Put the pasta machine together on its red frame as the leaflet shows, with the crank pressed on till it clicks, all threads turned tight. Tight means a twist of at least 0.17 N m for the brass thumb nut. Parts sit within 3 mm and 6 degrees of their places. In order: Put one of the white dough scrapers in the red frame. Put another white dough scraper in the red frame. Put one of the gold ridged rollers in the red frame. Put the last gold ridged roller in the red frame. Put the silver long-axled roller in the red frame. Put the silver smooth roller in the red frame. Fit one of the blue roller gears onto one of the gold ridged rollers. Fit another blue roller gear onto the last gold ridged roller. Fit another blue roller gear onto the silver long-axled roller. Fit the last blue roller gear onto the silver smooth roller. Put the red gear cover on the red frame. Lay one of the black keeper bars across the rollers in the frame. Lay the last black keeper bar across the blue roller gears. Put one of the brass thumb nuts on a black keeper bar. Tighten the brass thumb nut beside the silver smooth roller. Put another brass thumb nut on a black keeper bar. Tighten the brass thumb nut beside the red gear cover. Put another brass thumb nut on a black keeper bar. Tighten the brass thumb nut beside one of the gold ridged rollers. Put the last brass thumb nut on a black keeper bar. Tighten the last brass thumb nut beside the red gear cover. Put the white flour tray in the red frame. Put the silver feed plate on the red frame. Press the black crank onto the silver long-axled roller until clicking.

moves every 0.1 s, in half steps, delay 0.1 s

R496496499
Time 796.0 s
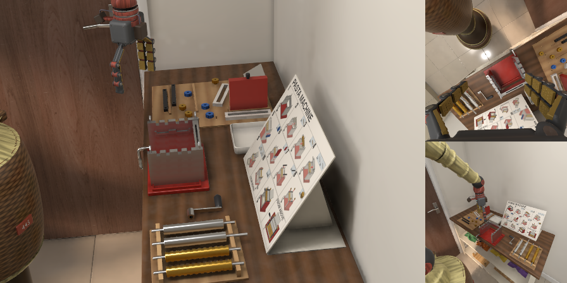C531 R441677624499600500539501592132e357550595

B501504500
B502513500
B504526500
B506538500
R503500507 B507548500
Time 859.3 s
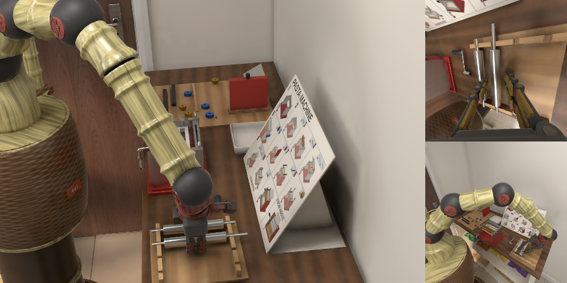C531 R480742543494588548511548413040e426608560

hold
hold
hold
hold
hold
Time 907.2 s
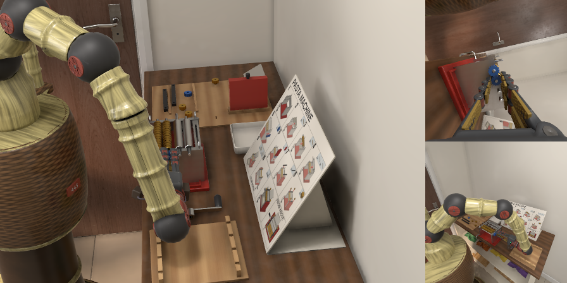C531 R461725604490499599518402501023e430630563

hold
hold
R498498502500500500517
hold
hold
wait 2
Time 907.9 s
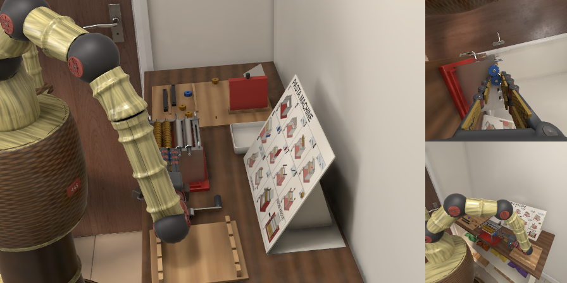C531 R461725603490499599518402501027e430631563

hold
hold
hold
R498494498
R501486478498500502500
R503472458495504503500
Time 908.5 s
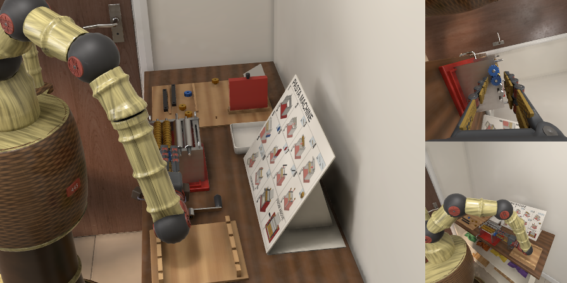C531 R461724603490499599518402501040e430631563

R502438464488508508500
R499404487483514513500
R502384511478518516500
R506388526476518517500
R524406548474518517500
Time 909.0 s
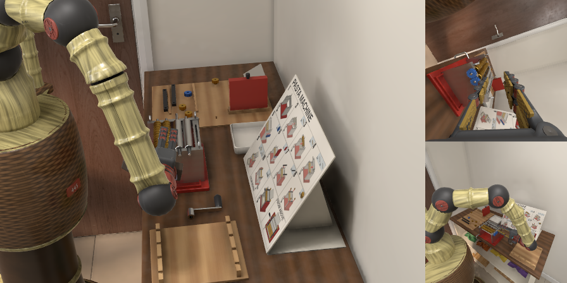C531 R462707597499510600527404510040e421609564

R538430570473520519500
R548458589475520519500
R551478600476518517500
R554492604478518516500
R554496604478518514500
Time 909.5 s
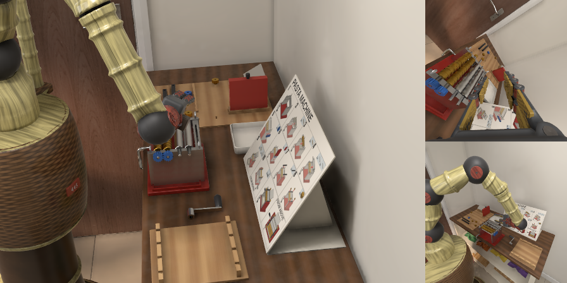C531 R473692618513536592546415527040e412582584

R552498604478518514500
R552498604478518514500
R552500604478518514500
R552500604478518514500
R551500602478518516500
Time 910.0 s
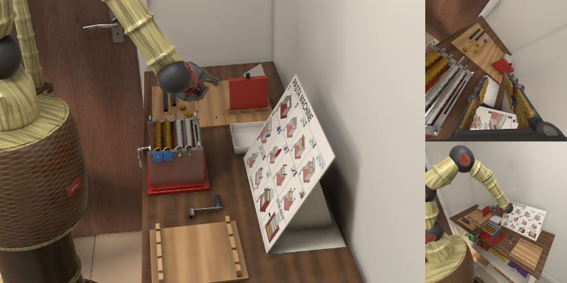C531 R487693645520555581561428534040e410572605

R551498602478518516500
R552498604478518514500
R552498604478516514500
R550500604478516514500
R552498604478518514500
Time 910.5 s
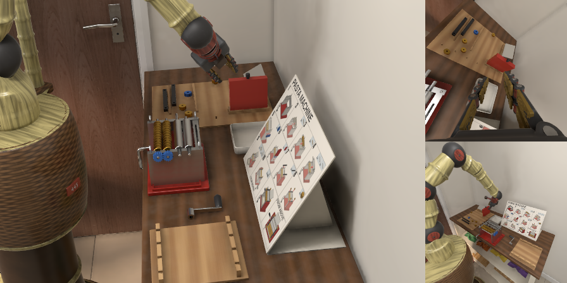C531 R501694672522573565575445537040e411568624

R550500604478518514500
R552498604479518512500
R550498604479518512500
R550498604480516514500
R551502602478518514500
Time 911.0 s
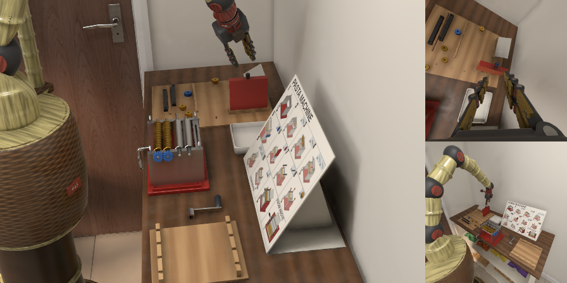C531 R515695698520587545587463533040e418569641

R549510599478518516500
R545528592476520515500
R539550581474522517500
R528576558474522517500
R517596535474522517500
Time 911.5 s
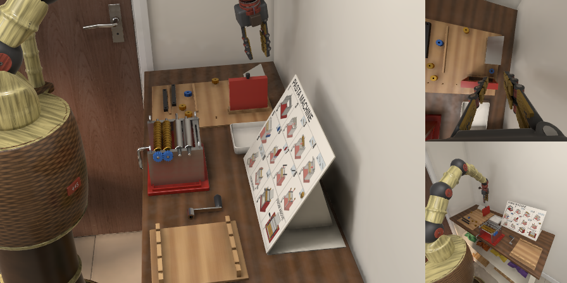C531 R527703722511597522596484524040e432585662

R503610513476520515500
R498610502481518512500
R495596497486514509500
R495576497488508506500
R494548499493504503500
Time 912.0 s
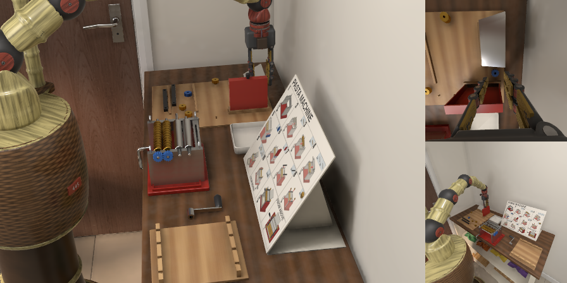C531 R529730725500600502599500511040e444612675

R496524499
R497506497
R497498497
hold
hold
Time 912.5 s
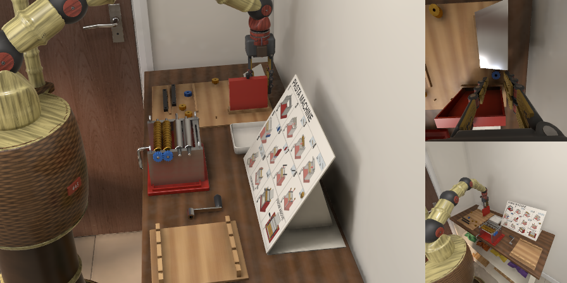C531 R528735725500600500600500510040e445619677

hold
hold
hold
R495494497
hold
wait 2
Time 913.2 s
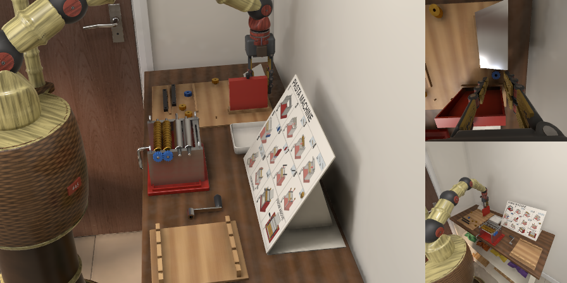C531 R528735725500600500600500510040e445618677

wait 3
R496514501
R495532503
R496542501
R498534500
R497520497
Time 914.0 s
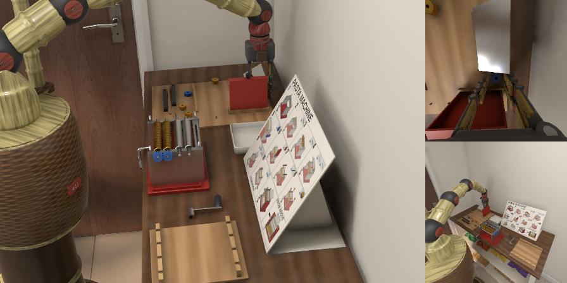C531 R528740725500600500600500510040e446623678

R495510497
R496500499
hold
hold
hold
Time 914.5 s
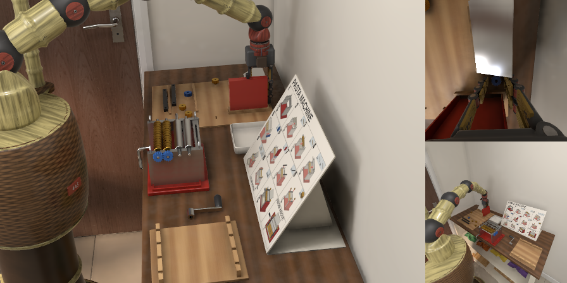C531 R528745725500600500600500510040e447625678

R498494498500500500476
hold
hold
R496496499
hold
hold
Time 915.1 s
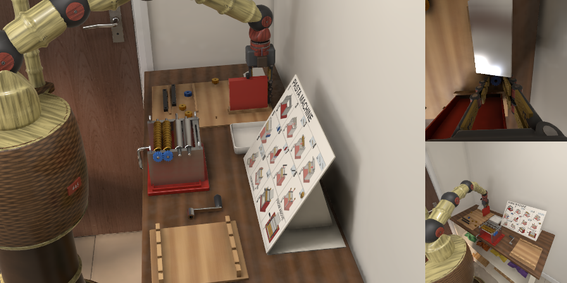C531 R528745725499600500600501510030e447625678

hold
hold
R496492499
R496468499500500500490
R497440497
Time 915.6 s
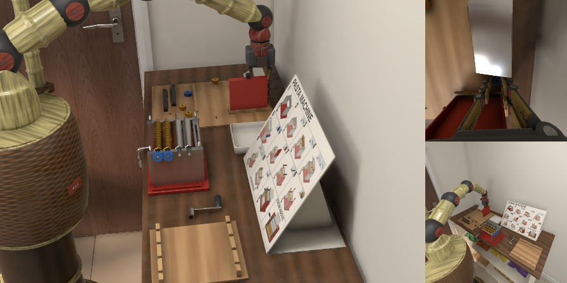C531 R528745725499600500600501510023e447625678

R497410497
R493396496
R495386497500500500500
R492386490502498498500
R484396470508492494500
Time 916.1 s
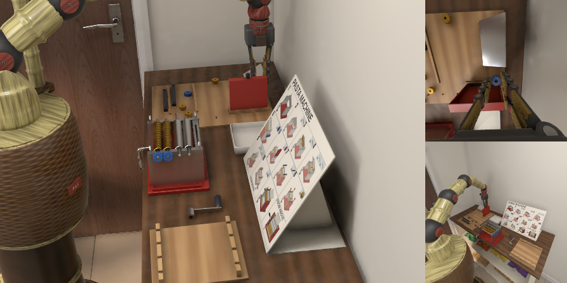C531 R528723725500600500600500510024e443611676

R475408445515486489500
R466432425520482484500
R462454416522478482500
R460478413525478481500
R464490416525478481500
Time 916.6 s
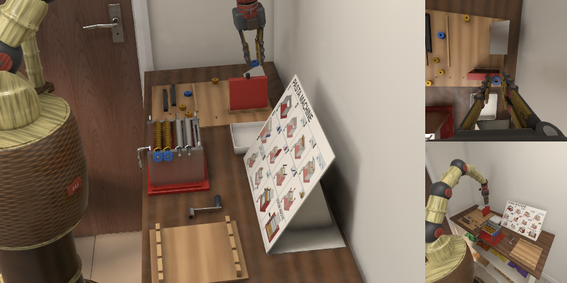C531 R522704711511598515597486522023e430583661

R464494416525478481500
R462494414523476481500
R461492411523476479500
R460494413525476479500
R462492416525476479500
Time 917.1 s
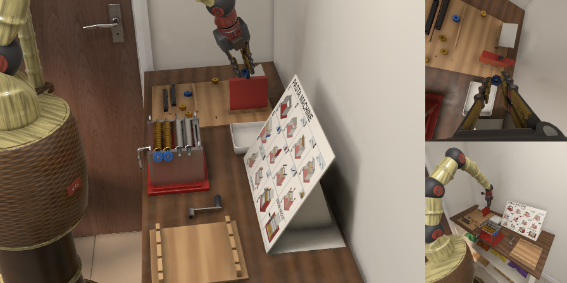C531 R513702689522589539586463534022e419571641

R464494416525476481500
R464494414523476479500
R462494414523476479500
R460494413525478479500
R460494413525476481500
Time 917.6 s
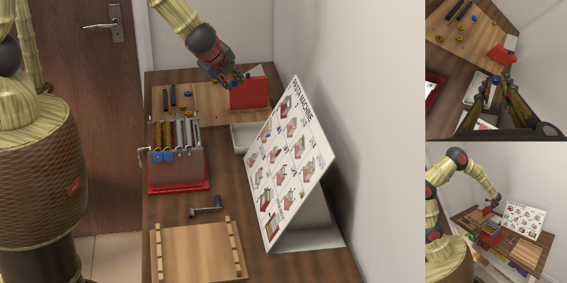C531 R504701667527573563570440540022e414572624

R460494413525476481500
R462494414525476479500
R460496415525476479500
R458496415525476479500
R460494413523476481500
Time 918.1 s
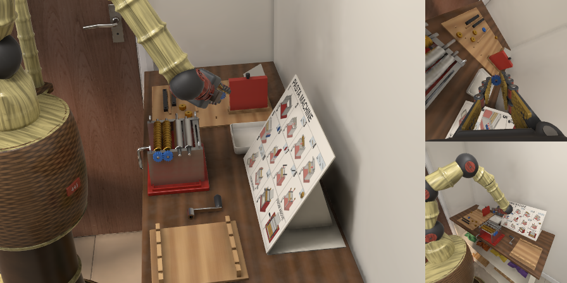C531 R495700644524551582549420535022e416580605

R460494413523476481500
R458496415525474481500
R458496415525474479500
R458496413525476479500
R458498413525476481500
